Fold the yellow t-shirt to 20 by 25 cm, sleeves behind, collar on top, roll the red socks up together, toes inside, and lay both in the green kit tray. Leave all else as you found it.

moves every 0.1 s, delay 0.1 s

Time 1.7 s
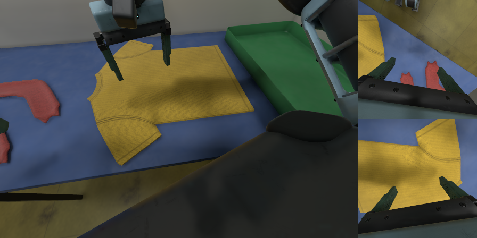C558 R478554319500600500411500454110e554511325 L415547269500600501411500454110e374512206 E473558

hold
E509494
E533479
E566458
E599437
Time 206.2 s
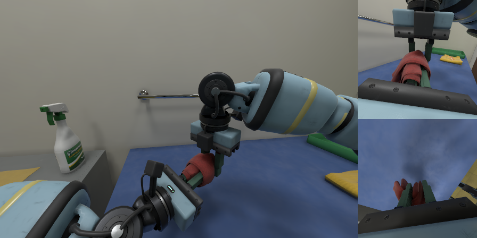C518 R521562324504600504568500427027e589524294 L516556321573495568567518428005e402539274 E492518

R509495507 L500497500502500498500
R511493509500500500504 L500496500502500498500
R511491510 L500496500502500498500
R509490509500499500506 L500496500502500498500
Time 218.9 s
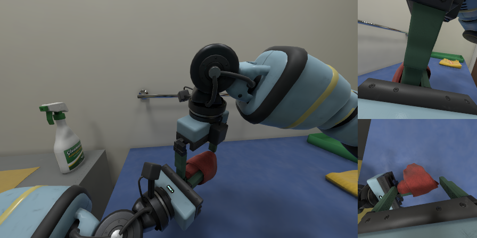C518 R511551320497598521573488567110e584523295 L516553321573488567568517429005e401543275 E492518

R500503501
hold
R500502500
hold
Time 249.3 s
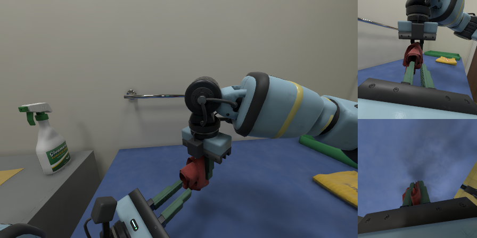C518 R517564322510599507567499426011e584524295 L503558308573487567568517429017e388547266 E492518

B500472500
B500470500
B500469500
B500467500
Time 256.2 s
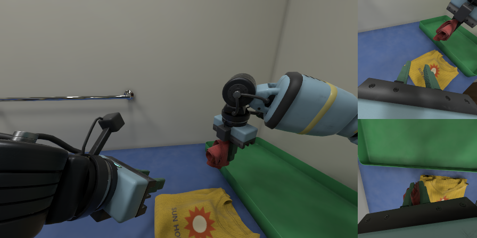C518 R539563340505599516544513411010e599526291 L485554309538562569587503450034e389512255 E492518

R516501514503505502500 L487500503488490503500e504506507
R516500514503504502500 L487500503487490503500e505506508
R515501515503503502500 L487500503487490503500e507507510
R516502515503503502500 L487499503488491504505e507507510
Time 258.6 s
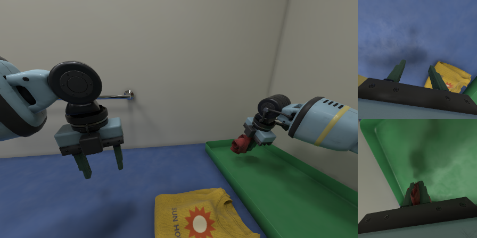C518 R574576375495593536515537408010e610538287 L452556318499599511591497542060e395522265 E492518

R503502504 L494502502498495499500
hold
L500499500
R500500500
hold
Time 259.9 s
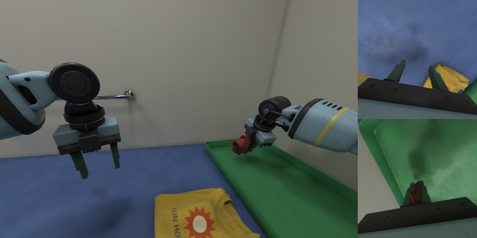C518 R575577376495594535514535408010e610539288 L450556319499600509588497548060e395522265 E492518

R501503496494500499500
R501504496494500499500
R501505496494500499500
R501505497493501499500
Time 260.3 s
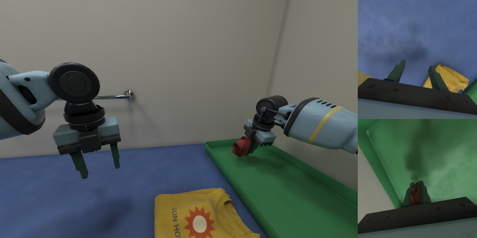C518 R576578374496596527515527405010e607539289 L450556319499600509588497548060e395522265 E492518

R500505497492501499500
R500506497492500499500
R501506497492500498500
R501506498493500498500
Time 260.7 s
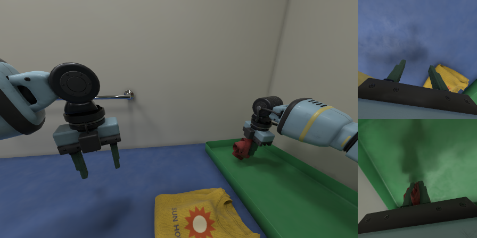C518 R576581373498599516515516402010e602539292 L450556319499600509588497548060e395522265 E492518

R499507499495500499500
R500507501498500500500
R499507505501500500500
R499508507503500500500
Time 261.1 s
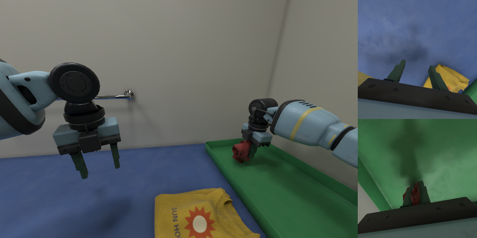C518 R576583372499600508515509401010e598539294 L450556319499600509588497548060e395522265 E492518

R499508509503500501500
R499507510503500501500
R498506509504500501500
R498506508506500501500
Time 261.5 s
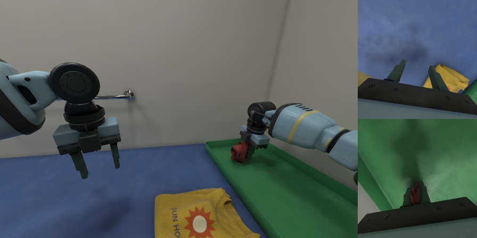C518 R576587376498599512515513402010e597541295 L450556319499600509588497548060e395522265 E492518

R499505508507500501500
R500505508507500501500
R499504508507500501500
R499504507506500501500
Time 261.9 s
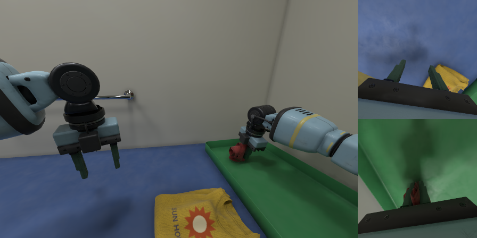C518 R575589379497598522515522404010e599543294 L450556319499600509588497548060e395522265 E492518

R499503507506501501500
R499503506506501501500
R499502506506500501500
R500502506505500501500
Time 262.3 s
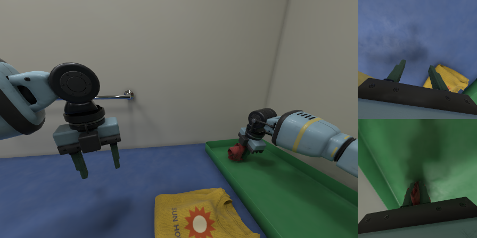C518 R575591382496595531514531406010e602544293 L450556319499600509588497548060e395522265 E492518

R500502505504500501500
R499501504504500500500
hold
R500501501
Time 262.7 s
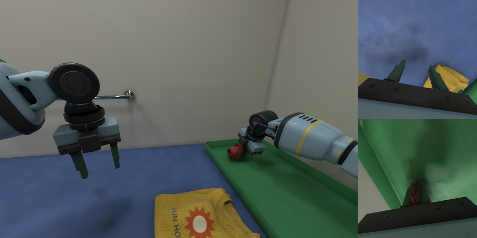C518 R574591384495593537514537408010e604545292 L450556319499600509588497548060e395522265 E492518

hold
hold
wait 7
R500499500500500501508
R500497500499500501522
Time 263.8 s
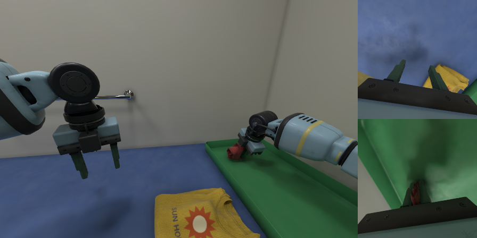C518 R574591385495593537514538408010e604546292 L450556319499600509588497548060e395522265 E492518

R500497500
R500496499498499500522
R500497498497499499500
R500497498496500499518
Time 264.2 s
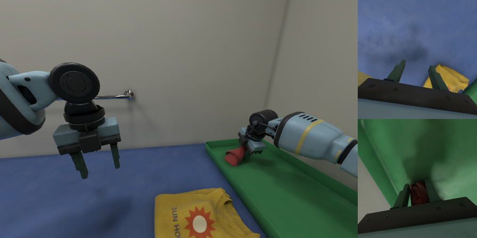C518 R574590384494593536514536408046e603545292 L450556319499600509588497548060e395522265 E492518

R500497498495500499500
R500497498495500500518
R500498499495500500500
R501499498495500499518
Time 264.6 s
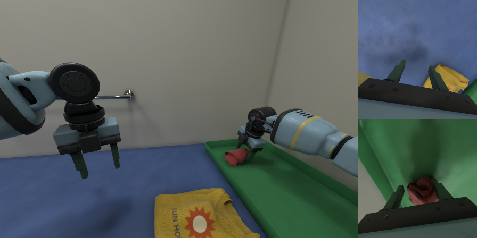C518 R574589383495596529515530406078e599544294 L450556319499600509588497548060e395522265 E492518

R500499498496500499500
R500499498496500499512
R500500498496500499500
R500499499497500499504
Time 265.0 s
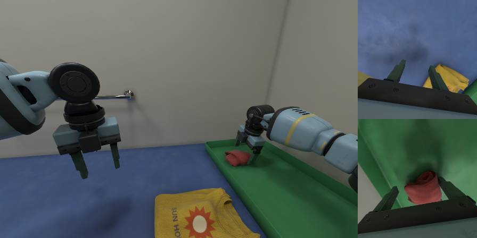C518 R575588383496597523515523404106e595543296 L450556319499600509588497548060e395522265 E492518

R501496499
R500492498
R501488497
R501485497
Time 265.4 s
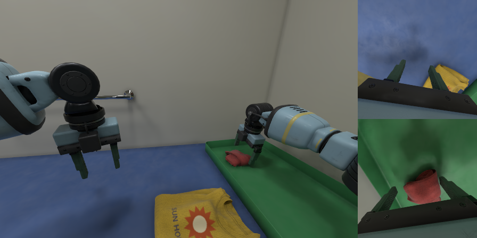C518 R575587382497598520515520403110e593542296 L450556319499600509588497548060e395522265 E492518

R500483497
R500482496
R501482496
R501483497
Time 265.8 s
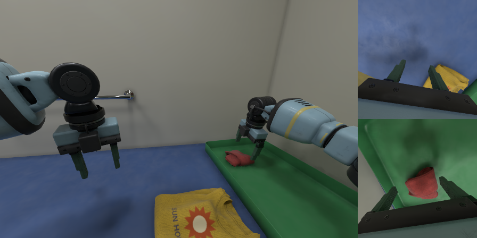C518 R575580381497598520515520403110e594539296 L450556319499600509588497548060e395522265 E492518

R500486497
R500488497
R500491498
R500493499
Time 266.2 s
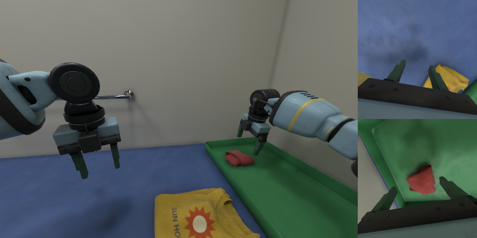C518 R575573379497598520515520403110e594536295 L450556319499600509588497548060e395522265 E492518

R500496499
hold
hold
hold
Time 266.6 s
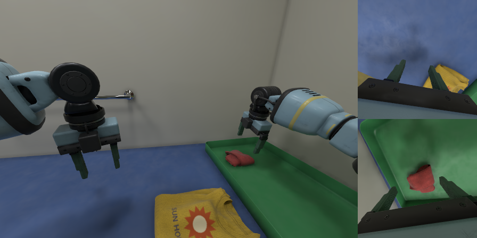C518 R575571379497598520515520403110e594535295 L450556319499600509588497548060e395522265 E492518

R497502500499500500500
R495505500
R493507500498500500500
R493508500497500500500
R491509499496500499500
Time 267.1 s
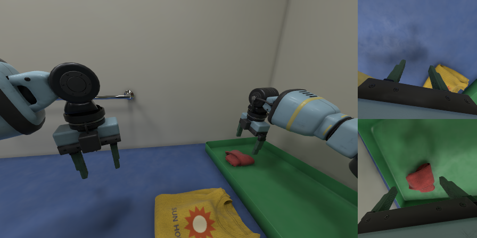C518 R573573379497598518515519403110e593535296 L450556319499600509588497548060e395522265 E492518

R490510499496500499496
R491511499496500499500
R492511499496500499496
R493511499496500500500
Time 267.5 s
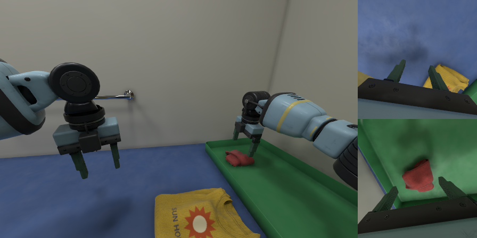C518 R569577378498599513515513402106e587537298 L450556319499600509588497548060e395522265 E492518

R494511499496500500500
R496512499496500499500
R498512499497500499500
R500511500
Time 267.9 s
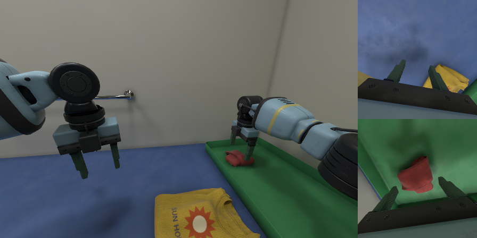C518 R567582378499600506515507401105e582539299 L450556319499600509588497548060e395522265 E492518

R500511500500500500497
R500511500
R500510500
R500508500
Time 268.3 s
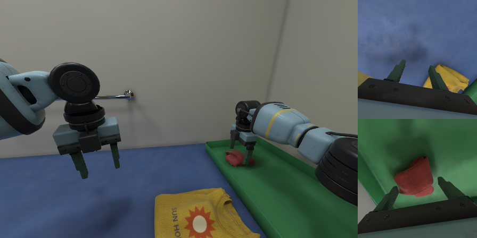C518 R567587378499600505515505401102e582541300 L450556319499600509588497548060e395522265 E492518

R500508499
R501508499
R501507499
R500506500
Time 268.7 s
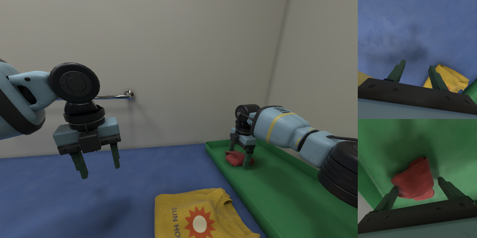C518 R567591378499600506515506401102e584543300 L450556319499600509588497548060e395522265 E492518

R500504500
R500502500
R500501500
R500501500500500500492
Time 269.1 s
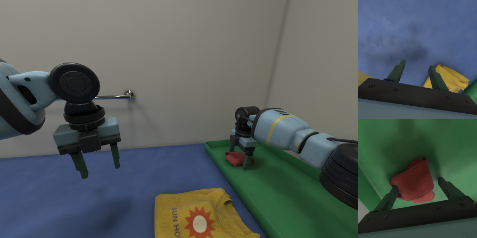C518 R567592377499600506515506401102e584544299 L450556319499600509588497548060e395522265 E492518

hold
hold
hold
R500500500500500500492
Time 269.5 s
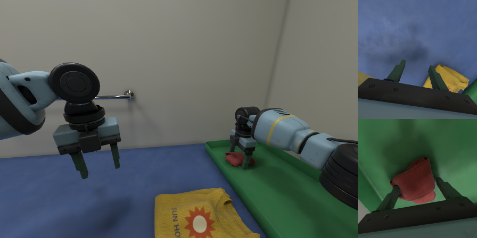C518 R567593377499600506515506401094e584544299 L450556319499600509588497548060e395522265 E492518

hold
R500500500500500500490
R500500501500500500490
hold
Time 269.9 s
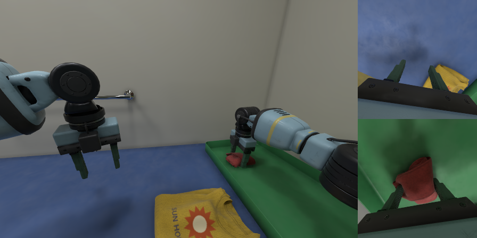C518 R567593378499600506515506401076e585544299 L450556319499600509588497548060e395522265 E492518

hold
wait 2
R500500500500500500494
hold
R500499500
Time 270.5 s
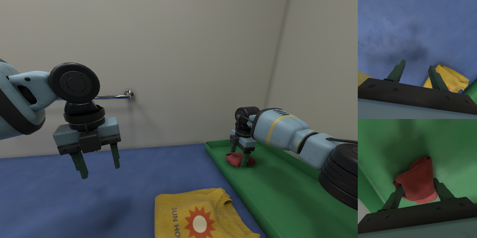C518 R567593378499600506515506401071e584544300 L450556319499600509588497548060e395522265 E492518

hold
R500499500500500500494
R500498500
R500497500500500500494
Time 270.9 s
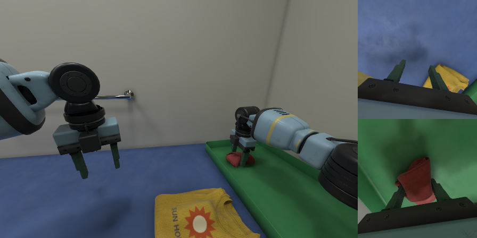C518 R567592378499600506515506401064e584544300 L450556319499600509588497548060e395522265 E492518

R500495500
R500495500500500500495
R500494500
R500495500500500500495
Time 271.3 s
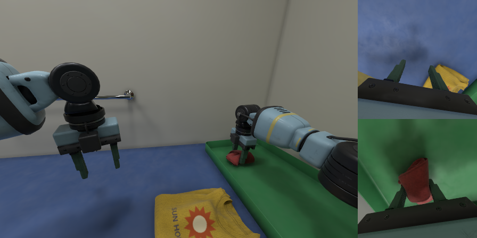C518 R567590378499600506515506401054e584543300 L450556319499600509588497548060e395522265 E492518

R499495500
R500496500500500500497
R500496500
hold
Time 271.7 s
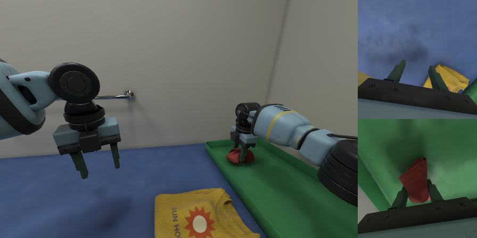C518 R567588378499600506515506401046e583542300 L450556319499600509588497548060e395522265 E492518

hold
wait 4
R500500500500500500490
hold
hold
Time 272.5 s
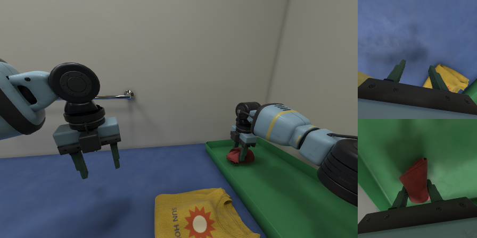C518 R567588378499600506515506401037e583542300 L450556319499600509588497548060e395522265 E492518

hold
hold
R501499500500498499500
R502497500500495498500
R503496500500493498500
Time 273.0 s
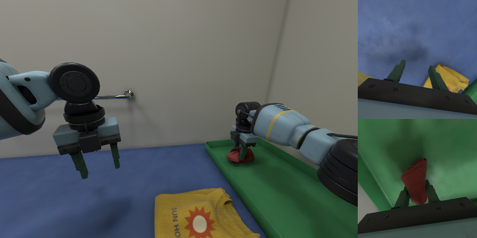C518 R567588378500600506517506402036e583541300 L450556319499600509588497548060e395522265 E492518

R503496500500493498500
R503496500500492498500
R503496500501491497500
R504496500501491497500
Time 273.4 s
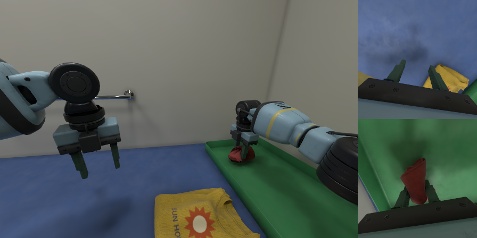C518 R569586378502600506529505404036e582540300 L450556319499600509588497548060e395522265 E492518

R505495500501490497500
R505495500500489497500
R504496500500489496500
R504496500501489496500
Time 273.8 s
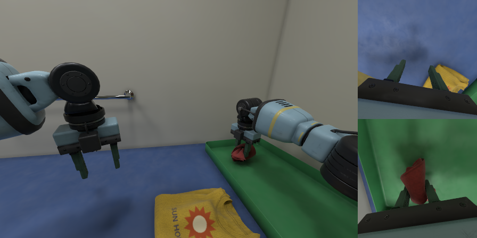C518 R571584378506600507543504410036e584539299 L450556319499600509588497548060e395522265 E492518

R505496500501489497500
R506496501501488497500
R506497501501488496500e505495498
R506498501501488496500e506494497
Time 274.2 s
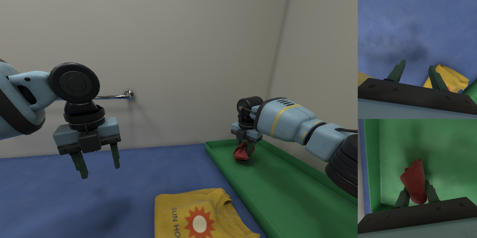C518 R573582378509599510558503419036e585538299 L450556319499600509588497548060e395522265 E492518

R506499500500488495500
R506499500498488493500
R507499500497488492500
R507499500497489491500
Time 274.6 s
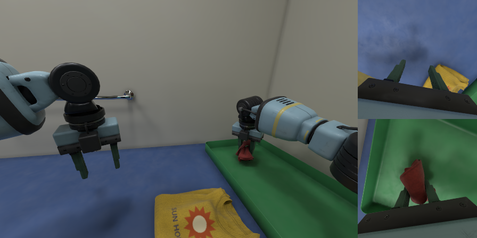C518 R575582378516598511572496431036e586537298 L450556319499600509588497548060e395522265 E492518

R509500500497489490500
R508500500496488490500
R508500501496489490500
R508500501497489490500
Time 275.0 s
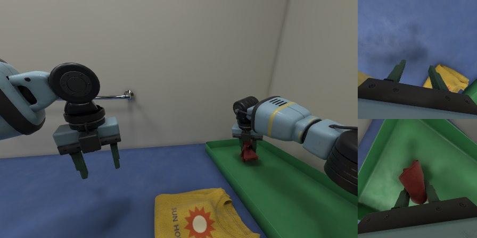C518 R579582378528595509581481445036e583536299 L450556319499600509588497548060e395522265 E492518

R508500501497489490500
R508499500496489491500
R508499501496489491500
R508500501497490491500
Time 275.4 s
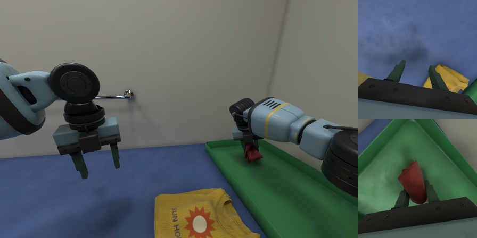C518 R582581379540591510585467460036e582536299 L450556319499600509588497548060e395522265 E492518

R508500501497490491500
R508500501497490492500
R507500502497490492500
R507500501497491492500
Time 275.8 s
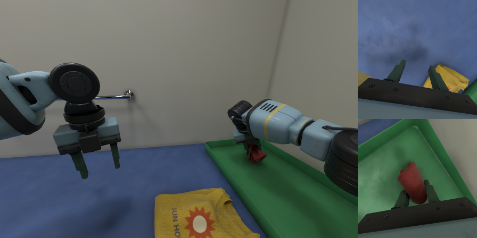C518 R586581379549586513586455475036e582536299 L450556319499600509588497548060e395523265 E492518

R507500501498491493500
R507500501498492493500
R507500501498493493500
R505501502497493494500
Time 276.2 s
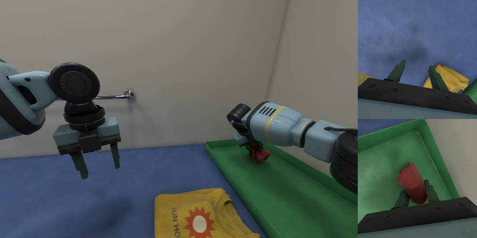C518 R589581380557581516582445487036e584536298 L450556319499600509588497548060e395523265 E492518

R505501502498493494500
R504501501498494495500
R504500501498495496500
R503500500499497497500
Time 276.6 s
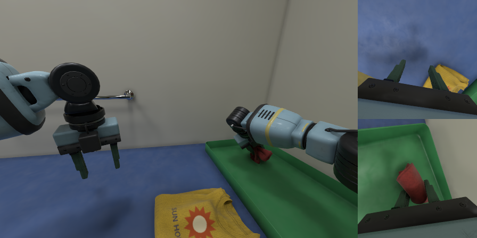C518 R591582380561576519578438497036e585536298 L450556319499600509588497548060e395522265 E492518

hold
hold
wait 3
R498501500
R497501500
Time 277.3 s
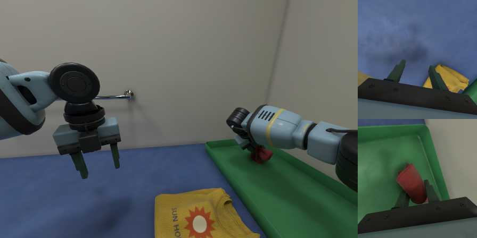C518 R591582380563575520577436499036e586536298 L450556319499600509588497548060e395522265 E492518

R496502500500500501500
R495502500
R494503499
R493503499
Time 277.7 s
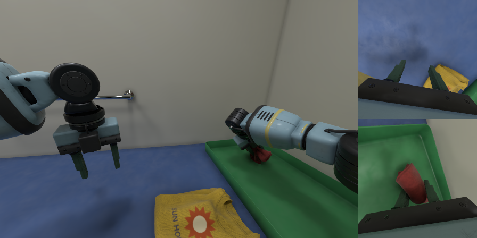C518 R590582380562576520578437499036e585536298 L450556319499600509588497548060e395523265 E492518

R493503499
R493504499
R493504499499500500500
R493504499498499499500
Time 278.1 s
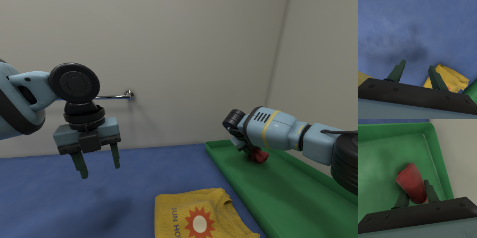C518 R587584380562576520578437499036e584537298 L450556319499600509588497548060e395523265 E492518

R493504499
R494505499499499498500
R494504499498499498500
R494504499
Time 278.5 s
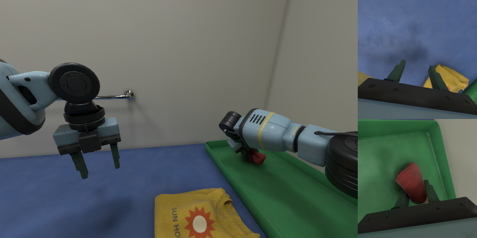C518 R584586379563575519577436501036e582537299 L450556319499600509588497548060e395523265 E492518

R495504499499500499500
R496504499499500499500
R496503500499499499500
R497502500499499499500
